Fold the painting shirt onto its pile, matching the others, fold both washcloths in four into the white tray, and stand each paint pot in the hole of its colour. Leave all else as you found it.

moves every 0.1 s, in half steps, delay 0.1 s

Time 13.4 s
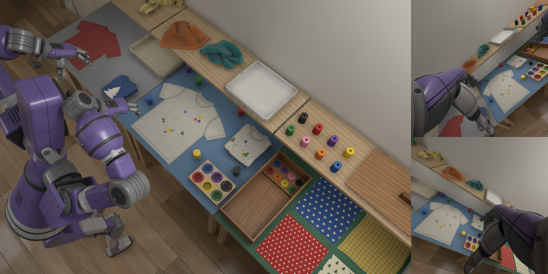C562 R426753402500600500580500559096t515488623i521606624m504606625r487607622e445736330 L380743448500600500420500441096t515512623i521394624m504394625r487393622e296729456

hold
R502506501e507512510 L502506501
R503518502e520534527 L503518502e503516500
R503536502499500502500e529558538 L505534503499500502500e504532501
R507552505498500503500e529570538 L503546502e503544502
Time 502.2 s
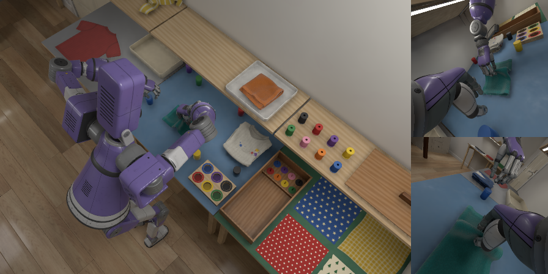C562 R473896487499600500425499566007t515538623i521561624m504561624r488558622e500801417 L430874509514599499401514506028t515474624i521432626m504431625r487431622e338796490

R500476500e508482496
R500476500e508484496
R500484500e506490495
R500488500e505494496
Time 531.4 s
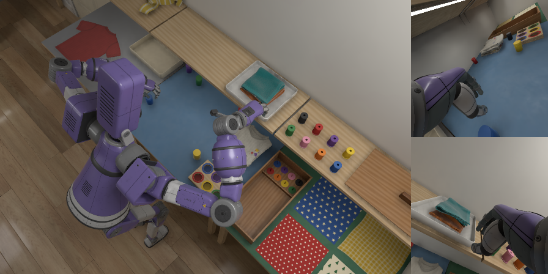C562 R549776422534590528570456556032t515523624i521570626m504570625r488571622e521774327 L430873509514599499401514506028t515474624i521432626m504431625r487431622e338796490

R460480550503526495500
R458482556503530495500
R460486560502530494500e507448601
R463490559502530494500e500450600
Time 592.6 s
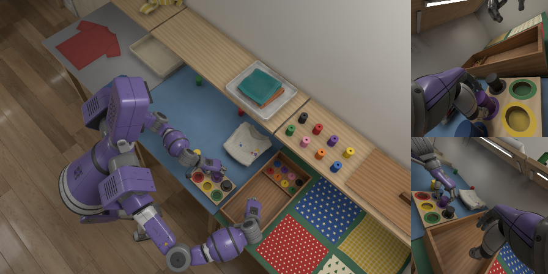C562 R551863348504599513526486596052t515513625i524580625m506581625r490541566e478827294 L518892403524597498403524500035t515480625i524429626m505430626r490457556e441869465

L500504500
hold
L500500500
Li499507499m501505499
hold
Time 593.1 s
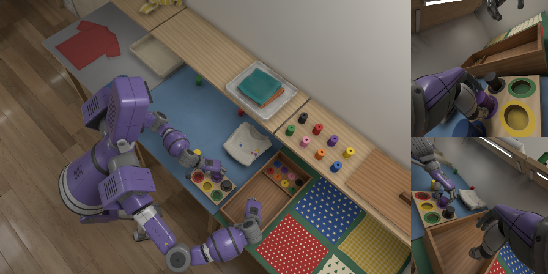C562 R551863348504599513526486596052t515513625i524580625m506581625r490541566e478827294 L518893403524597498403524500035t515480625i524429626m505430626r490457556e441869466

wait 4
Lt501490498i499505499m500504499
Lt500496500i500502500m500502500
Lt500501500i500499500m500499500
Lt500501500i500499500m500499500
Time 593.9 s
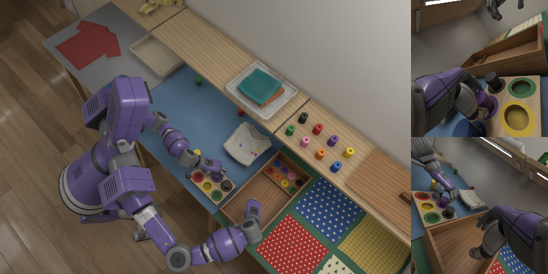C562 R551863348504599513526486596052t515513625i524580625m506581625r490541566e478827294 L518893403524597498403524500036t515480625i524430626m506430626r490457556e441869466

Lt500501500i500498500m500498500
Lt500502500i500497500m500497500
Lt500505500i500494500m500494500r500500501
Lt500507499i500492499m500491499r500501505
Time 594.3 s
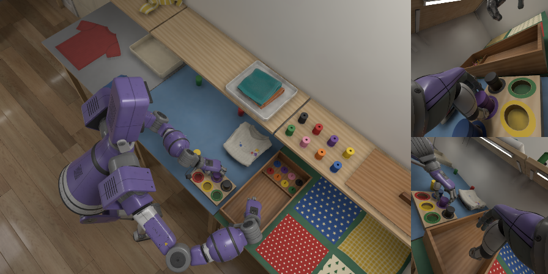C562 R551863348504599513526486596052t515513625i524580625m506581625r490541566e478827294 L518893403524597498403524500040t515482625i524427626m507428626r490457556e441869466

Lt500504499i499494499m500493499
Lt500501500r500501505
Lm500499500r500501505
L500494500r500501505
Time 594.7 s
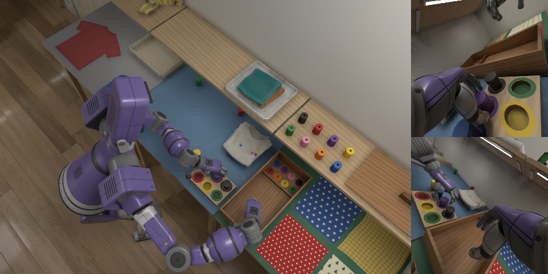C562 R551863348504599513526486596052t515513625i524580625m506581625r490541566e478827294 L518893403524597498403524500053t515488624i524420625m507419625r490459562e441869466

L500484500
L500472500
L500464500
L500456500
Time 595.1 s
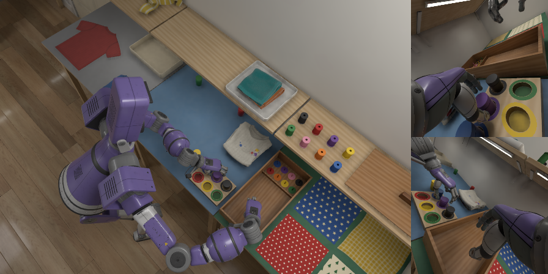C562 R551863348504599513526486596052t515513625i524580625m506581625r490541566e478827294 L518890403524597498403524500053t515487625i524420625m507419625r490459566e442868466

L500454500
L500468500
hold
hold
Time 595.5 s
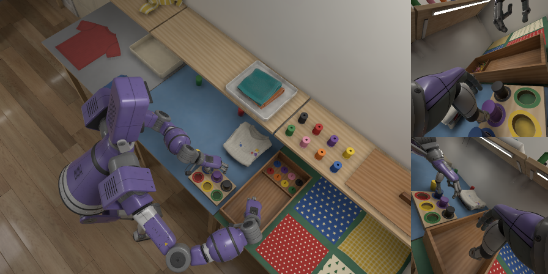C562 R551863348504599513526486596052t515513625i524580625m506581625r490541566e478827294 L518882403524597498403525500053t515487625i524420625m507419625r490459566e444866465

hold
L496492519500498500500
L493482541502494501500e496492529
L490474566502490501500e493488544
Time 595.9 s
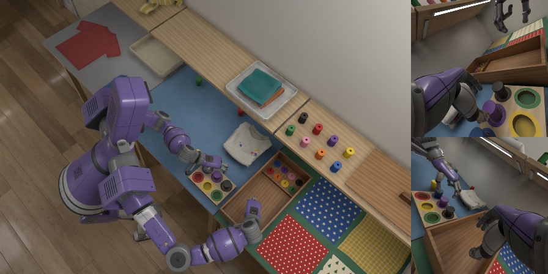C562 R551863348504599513526486596052t515513625i524580625m506581625r490541566e478827294 L518881404524597498403524500053t515487625i524420625m507419625r490459566e444866466

Re500492497 L488470580500488503500e486486551
L483474589502488504500e476488554
L482478590503486502500e471488555
L481490592502486501500e463492555
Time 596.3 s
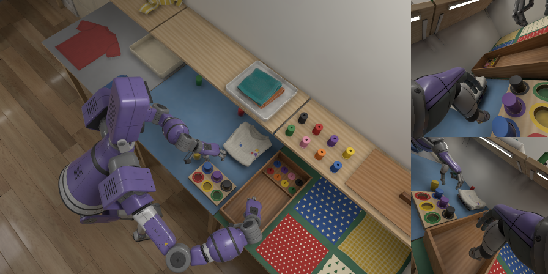C562 R551863348504599513526486596052t515513625i524580625m506581625r490541566e478826294 L515876420523597501403523493053t515487625i524420625m507419625r490459566e441864476

L479496591500486500500e457492557
L477502591502488501500e451490558
L475500590500488503500
L474500595500488503500
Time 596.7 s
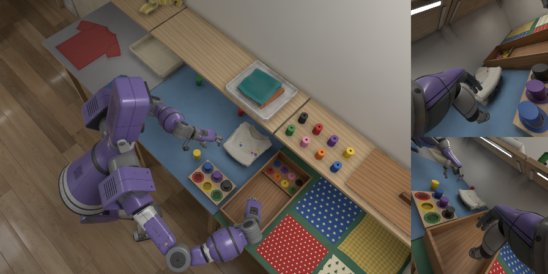C562 R551863348504599513526486596052t515513625i524580625m506581625r490541566e478826294 L511874438522597504404523484053t515487625i524420625m507419625r490459566e433862488

L474500592500488500500
L473502593500486500500
L474502592500486500500e440470550
L474502592500488500500
